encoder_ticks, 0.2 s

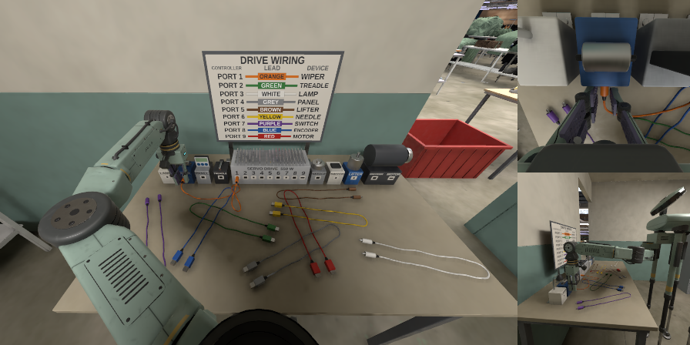R joints -61 96 87 65 -95 -95 -3, 789 310 54, 1 0 -100, 0 -100 0, 20. Torso joints 605. Base. Head 0 40. Camera 241 0 544, 77 0 -64, 0 -100 0
1348,3144,3042,2783,970,971,2009,20,605,0,0,2048,2048,2502

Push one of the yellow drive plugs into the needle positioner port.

1349,3146,3041,2783,969,969,2010,20,605,0,0,2048,2048,2502
